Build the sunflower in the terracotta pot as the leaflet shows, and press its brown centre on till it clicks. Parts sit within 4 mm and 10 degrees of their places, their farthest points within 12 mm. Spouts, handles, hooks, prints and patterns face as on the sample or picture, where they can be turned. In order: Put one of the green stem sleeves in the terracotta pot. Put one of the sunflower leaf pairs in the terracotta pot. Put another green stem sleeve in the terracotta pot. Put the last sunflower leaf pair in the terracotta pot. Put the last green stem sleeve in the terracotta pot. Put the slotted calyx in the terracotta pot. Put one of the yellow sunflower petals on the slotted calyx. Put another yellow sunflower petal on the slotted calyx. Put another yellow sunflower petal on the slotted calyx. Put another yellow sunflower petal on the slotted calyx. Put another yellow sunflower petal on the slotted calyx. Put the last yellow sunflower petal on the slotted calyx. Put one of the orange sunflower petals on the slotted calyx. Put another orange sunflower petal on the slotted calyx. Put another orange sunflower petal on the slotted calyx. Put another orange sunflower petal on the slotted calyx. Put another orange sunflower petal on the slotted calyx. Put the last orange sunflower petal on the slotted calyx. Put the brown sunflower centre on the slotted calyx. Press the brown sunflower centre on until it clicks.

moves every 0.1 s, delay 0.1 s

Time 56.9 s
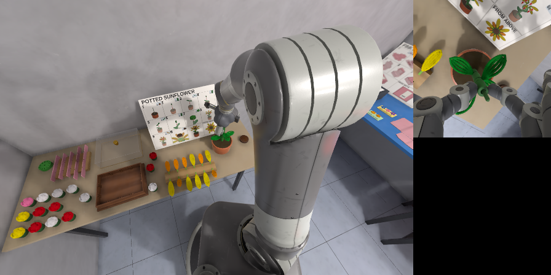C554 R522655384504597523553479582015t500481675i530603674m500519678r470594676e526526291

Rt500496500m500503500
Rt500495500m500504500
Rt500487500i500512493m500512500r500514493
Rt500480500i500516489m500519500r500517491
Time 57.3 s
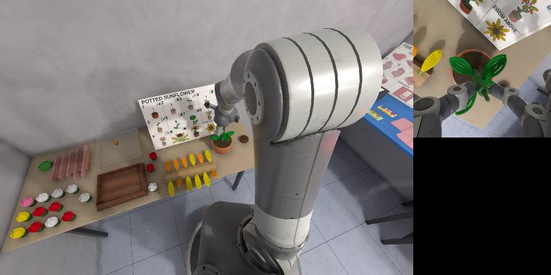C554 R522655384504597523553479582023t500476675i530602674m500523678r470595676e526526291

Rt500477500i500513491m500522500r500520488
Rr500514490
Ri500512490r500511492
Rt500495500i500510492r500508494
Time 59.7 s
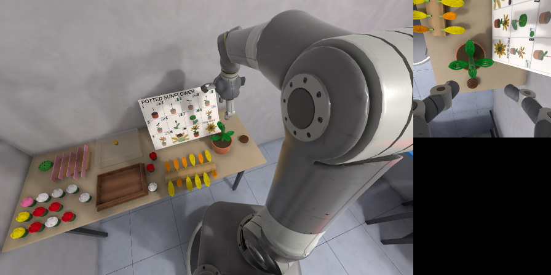C554 R520621386500599515472485595072t500452676i530625657m500546678r470625657e534523283

R499488502500482497500
R500488502500483497500
R499488502500483497500
R498487502500482497500
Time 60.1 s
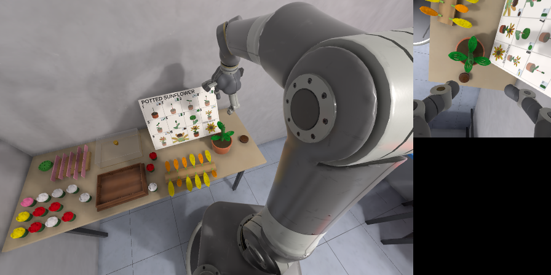C554 R519616387500599515447487584072t500452676i530625657m500546678r470625657e535523282

R498487502501483497500
R498490501501487497500
R498493501500492498500
R498497501500496499500
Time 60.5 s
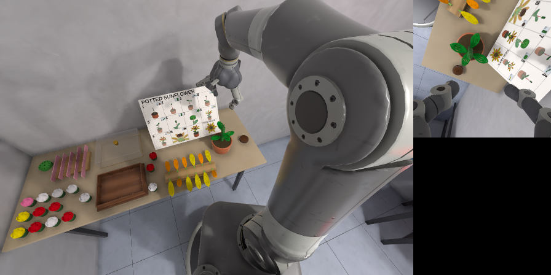C554 R519611388501599516430489570072t500452676i530625657m500546678r470625657e536523281

hold
hold
hold
B497500503
B487500514
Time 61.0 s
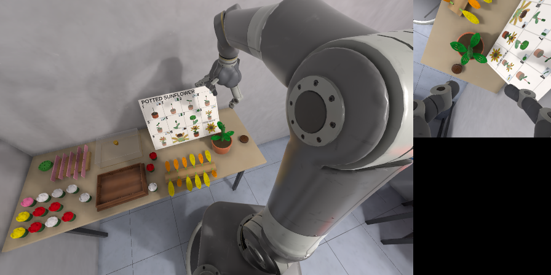C554 R518610388501599516427490568072t500452676i530625657m500546678r470625657e535523281

B472499526
B459499533
B450499540
R501500499 B444499549
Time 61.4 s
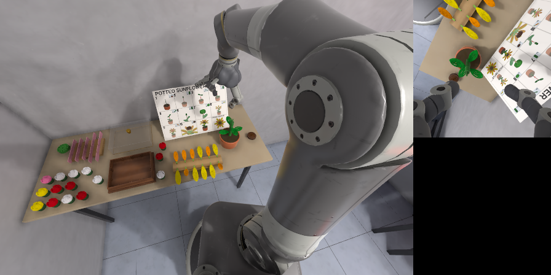C554 R518610388501599516427490568072t500452676i530625657m500546678r470625657e536523281

R499500499 B442498553
B444499553
R500500500500499500500 B450499547
B460500539
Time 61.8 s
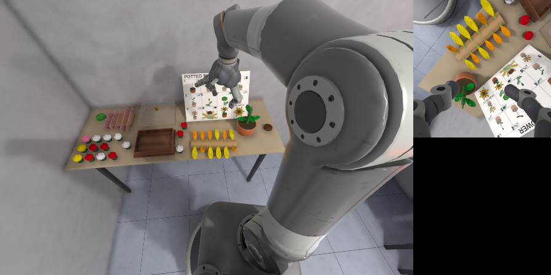C554 R518610388502599517427490568072t500452676i530625657m500546678r470625657e536523282

B472500528
R502500502 B486501515
B499501507
B511501511
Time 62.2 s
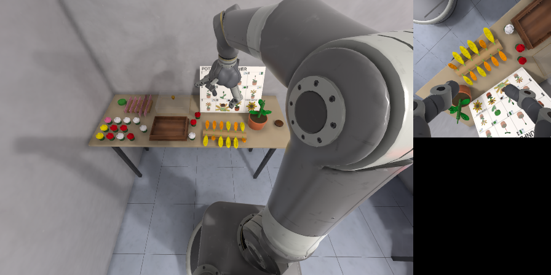C554 R518610388502599517427490567072t500452676i530625657m500546678r470625657e536523282

B521501523
B530502534
R499501501 B538503542
B546503547
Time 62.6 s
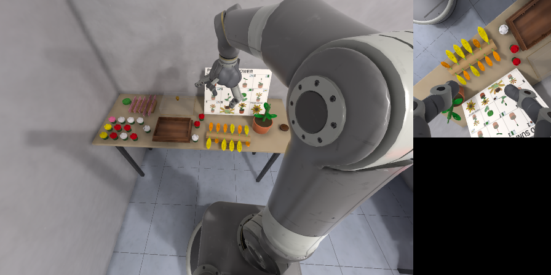C554 R518610388501599517427489567072t500452676i530625657m500546678r470625657e536523282

B554504551
B559504556
B563504559
R499500500 B566505561
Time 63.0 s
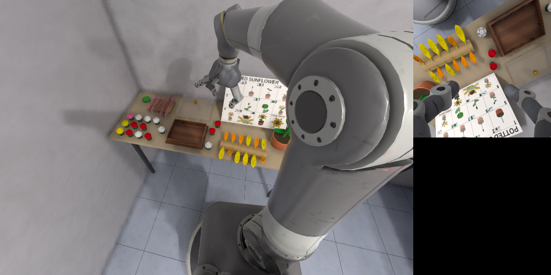C554 R518610388501599516427490567072t500452676i530625657m500546678r470625657e535523281

B568505564
B567505563
B565504561
B562504558
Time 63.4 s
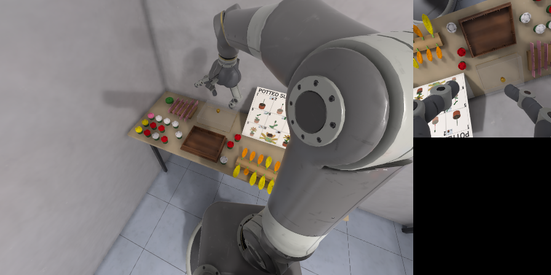C554 R518611388501599516427490567072t500452676i530625657m500546678r470625657e535523281

B557504554
B551503548
B544503541
B536502534
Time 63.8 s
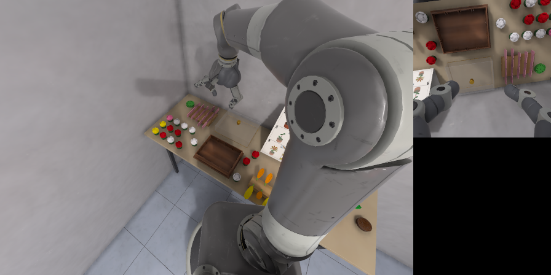C554 R518610388501599516427490567072t500452676i530625657m500546678r470625657e535523281

B527502524
R501499499 B518501514
R502499499 B508501505
hold
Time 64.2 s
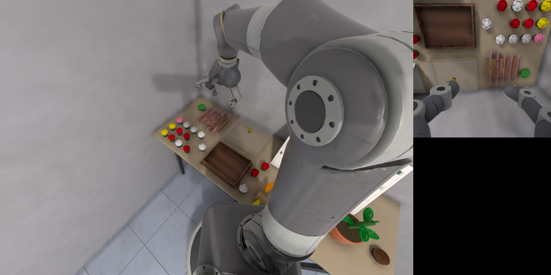C554 R518611388501599516427490567072t500452676i530625657m500546678r470625657e535523281

hold
hold
R500501501
hold
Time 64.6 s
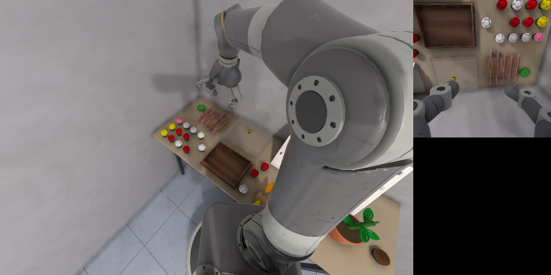C554 R518610388501599516427490567072t500452676i530625657m500546678r470625657e536523281

hold
hold
hold
R498507508500496499500 B500500500
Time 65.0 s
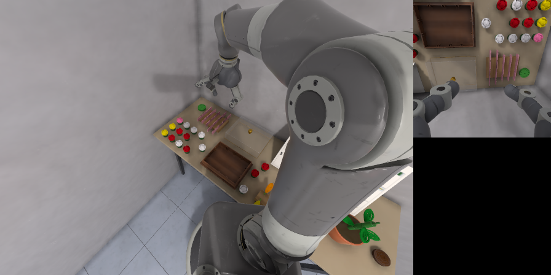C554 R518610388501599516427490567072t500452676i530625657m500546678r470625657e535523281

R495515518501492499500
R491525528501487498500
R489531533502484498500
R488535535502483498500
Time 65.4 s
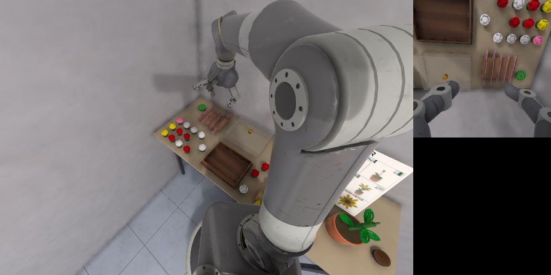C554 R516617395501599517419491558072t500451676i530625657m500546678r470625657e531525289

R488536536503482497500
R488536537503482498500
R488535537503482498500
R488534537504482498500
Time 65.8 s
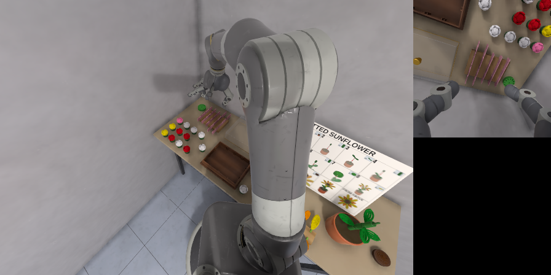C554 R510632411500598519406493535072t500451676i530625657m500546678r470625657e525532305

R487533537504482499500
R487533537504482499500
R488532538504482499500
R488531538504482499500
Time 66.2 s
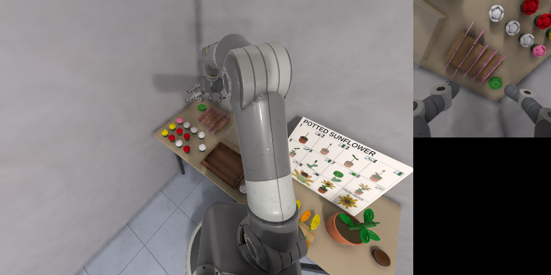C554 R505647427497597523400495508072t500451676i530625657m500546678r470625657e522543321

R489531538505482500500
R489531537505482500500
R488530538505482500500
R488531538504482500500
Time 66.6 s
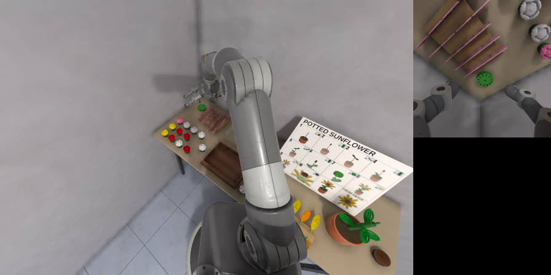C554 R499661443492596526402497480072t500451676i530625657m500546678r470625657e523557336

R489532538504482500500
R490532536505482501500
R490531532505484501500
R493526524504488501500
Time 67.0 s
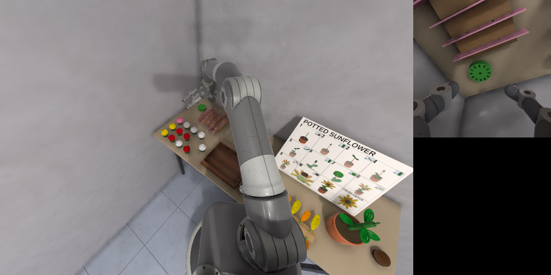C554 R494675459485595527411499455072t500451676i530625657m500546678r470625657e526578349

R495520515503492501500
R498510508502495501500
hold
hold
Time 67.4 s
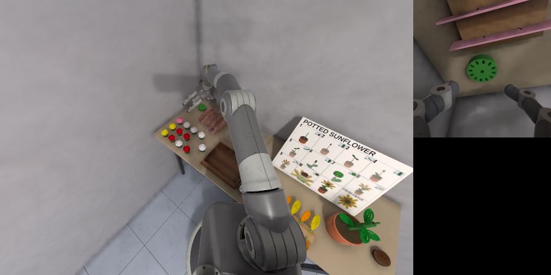C554 R492685467480594528418500443072t500451676i530625657m500546678r470625657e527592355

hold
hold
R499508499
R499515499
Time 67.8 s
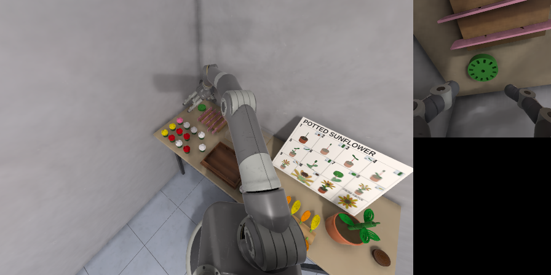C554 R492684467480594528418500442072t500451676i530625657m500546678r470625657e527592355

R499521499
R499521499500501499500
R499518499
R499513499500500500500
